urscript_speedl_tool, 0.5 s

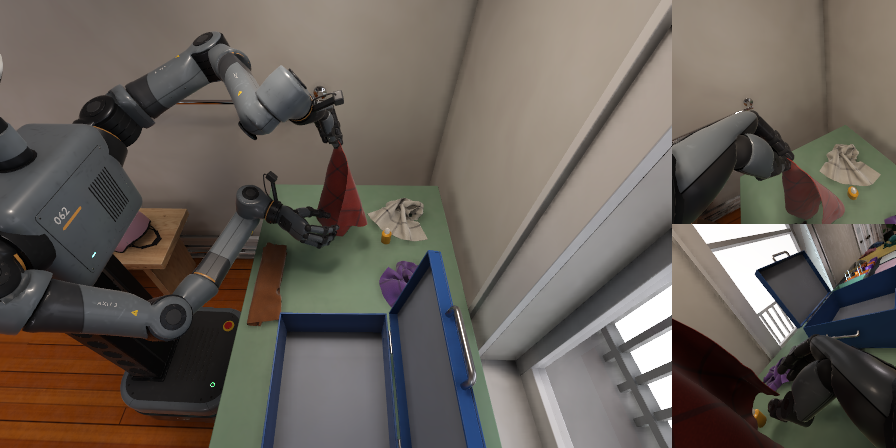R -32 674 585, 88 35 32, 34 0 -94, 38, tips 17 20 123, 26 74 125, 6 74 125, -15 75 121. L -10 463 655, 34 94 -2, -7 0 -100, 1, tips 15 -47 123, 24 -55 126, 6 -74 124, -15 -74 121. Base. Camera 825, -2 76 65, 100 2 0

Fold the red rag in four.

speedl(in_tool([0.010, 0.008, 0.054, -0.02, 0.01, 0.00]), a=5) # right
rq_move(154) # right
set_thumb([0.000, 0.000, 0.000]) # right
set_index([0.000, 0.000, 0.000]) # right
set_middle([0.000, 0.000, 0.000]) # right
set_ring([0.000, 0.000, 0.000]) # right
speedl(in_tool([0.000, 0.000, 0.000, 0.00, 0.00, 0.00]), a=5) # left
rq_move(255) # left
set_thumb([0.000, 0.000, 0.000]) # left
set_index([0.000, 0.000, 0.000]) # left
set_middle([0.000, 0.000, 0.000]) # left
set_ring([0.000, 0.000, 0.000]) # left
set_base([0.000, 0.000, 0.000])
